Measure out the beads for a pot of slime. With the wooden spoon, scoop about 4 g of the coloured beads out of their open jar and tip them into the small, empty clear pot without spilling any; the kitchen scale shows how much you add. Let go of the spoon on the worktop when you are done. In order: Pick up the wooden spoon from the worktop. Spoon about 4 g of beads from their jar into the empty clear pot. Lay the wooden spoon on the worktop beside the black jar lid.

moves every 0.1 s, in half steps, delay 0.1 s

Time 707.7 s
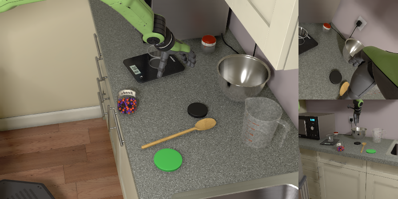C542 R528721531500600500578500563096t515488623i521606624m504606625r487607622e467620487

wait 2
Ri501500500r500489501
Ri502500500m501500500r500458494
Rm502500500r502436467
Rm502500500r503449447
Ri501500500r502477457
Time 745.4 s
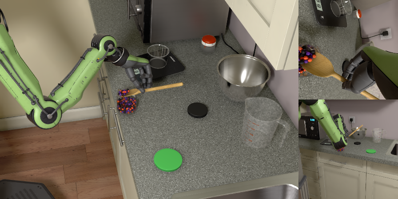C542 R505748536536582455568510573006t514534625i524555625m507555625r490543555e428735490

R496498471511534508500
R491500472511534508500
R489504473511534508500
R484504477511534506500
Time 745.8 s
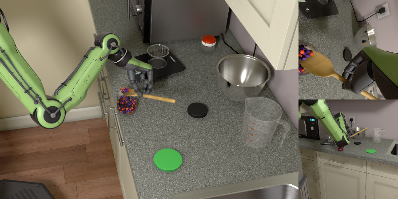C542 R503748530518587455584510554006t514534625i524555625m507555625r490543555e431733488

R482506478511534506500
R479506482511534506500
R476506485511534504500
R474506487514534503500
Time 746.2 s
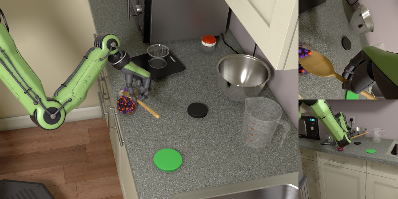C542 R499750525503592460594511531006t514534625i524555625m507555625r490543555e431732486

R474506489514534501500
R473504491514534501500
R473504493515534499500
R474506495515534499500
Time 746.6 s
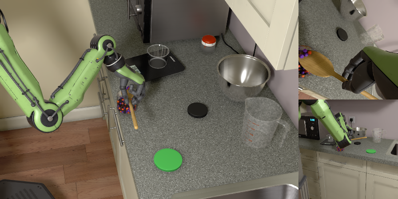C542 R493751523493595471599510507006t514534625i524555625m507555625r490543555e429732483

R474508497515534499500
R475508501517532497500
R475508503517530497500
R477508506515528499500
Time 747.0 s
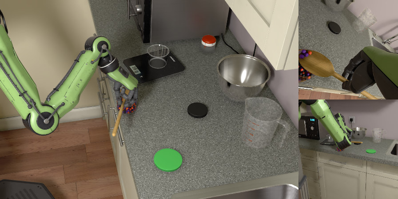C542 R487753523488598485598509482006t514534625i524555625m507555625r490543555e426733481

R482506507512524500500
R487506506508516500500
R491504504506510499500
R495502503504506499500
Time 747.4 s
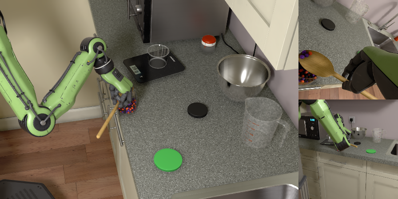C542 R483755525488599497594511466006t514534625i524555625m507555625r490543555e424735481

hold
hold
hold
hold
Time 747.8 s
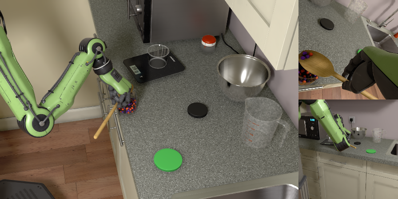C542 R482755525488599499593511464006t514534625i524555625m507555625r490543555e423735481

hold
hold
hold
hold
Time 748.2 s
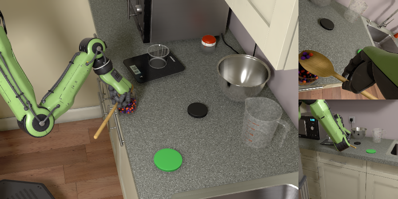C542 R482755525488599499593511464006t514534625i524555625m507555625r490543555e423735481

R500490500498498498500
R502482500499494496500
R510484512498490498500
R521488527499486504500
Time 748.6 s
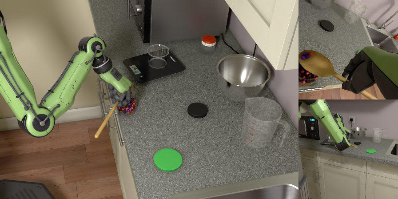C542 R483753525490599499594509466006t514534625i524555625m507555625r490543555e424734480

R536490546498482508500
R548488558498480510500
R557490564498474510500
R563492565498468508500
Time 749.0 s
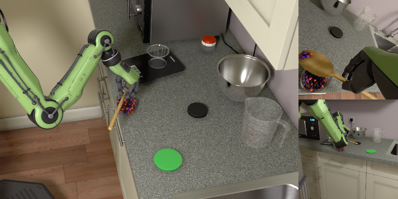C542 R490751534485599496597514478006t514534625i524555625m507555625r490543555e430734492

R564494561497466506500
R564496561497466504500
R563498563498466502500
R561498563498464500500
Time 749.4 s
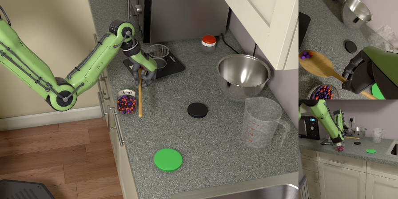C542 R504749547481598489598519502006t514534625i524555625m507555625r490543555e439730508

R561498565498464498500
R558498566498464498500
R556498568496466499500
R556498570498466500500
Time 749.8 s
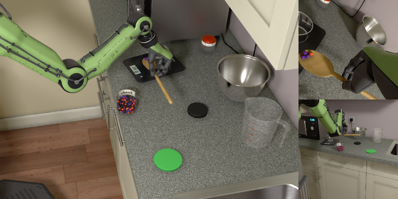C542 R517749561485597482594520528006t514534625i524555625m507555625r490543555e446722522

R553498573499466496500
R547500572499468494500
R541500573502468492500
R535500570502470488500
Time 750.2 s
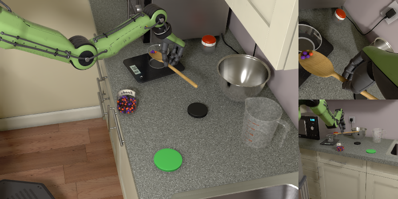C542 R529749577491597477584519551006t514534625i524555625m507555625r490543555e453708535

R527498562503474484500
R520498553503478484500
R514500541503482486500
R510498531503486486500
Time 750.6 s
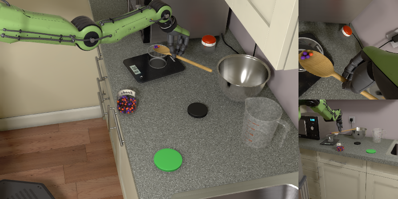C542 R536749591505597478573511567006t514534625i524555625m507555625r490543555e456696544

R506498522502490490500
R503500515501494494500
R502500509503498496500
hold
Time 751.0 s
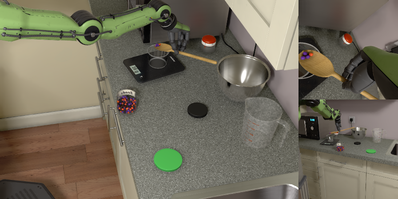C542 R538748596514597480568505573006t514534625i524555625m507555625r490543555e456694546

hold
hold
R500502502498496498500
R501506506497490495500
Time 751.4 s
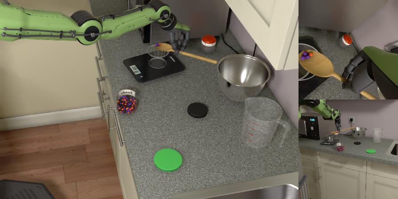C542 R538748596515597481568504573006t514534625i524555625m507555625r490543555e456694546

R502508511496486491500
R503504515494482489500
R502502519492478486500
R504496523493478482500
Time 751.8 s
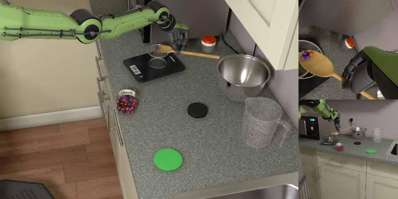C542 R539750599524595479559503581006t514534625i524555625m507555625r490543555e456693547

R502494523493478482500
R498494522491478484500
R496494522491476484500
R494496521491478482500
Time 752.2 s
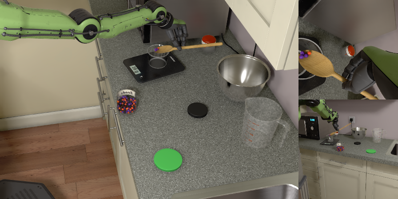C542 R540748604539589479544502590006t514534625i524555625m507555625r490543555e454694548

R492496519493478482500
R492494519494480480500
R490496518494480480500
R488496518491480482500
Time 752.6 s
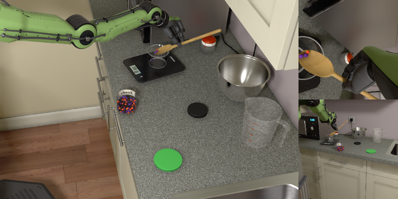C542 R539747608555582482529501596006t514534625i524555625m507555625r490543555e451700549

R486494518491480482500
R486494518492480480500
R485494515491482482500
R486494511493484484500
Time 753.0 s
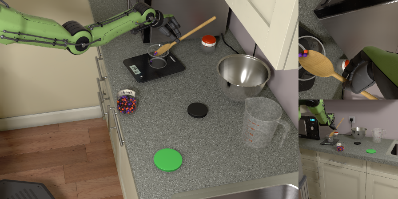C542 R537746612569572487514505599006t514534625i524555625m507555625r490543555e447706549

R490496508494488487500
R493496507496492491500t501515495m499494497
hold
hold
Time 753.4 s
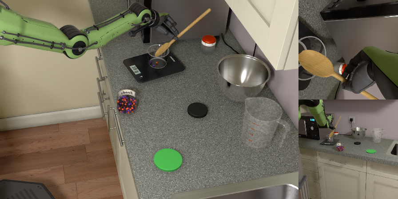C542 R535745614575565490507508599006t514534625i524555625m506555625r490543555e443710548

hold
hold
R500496500
R504486499500502502500
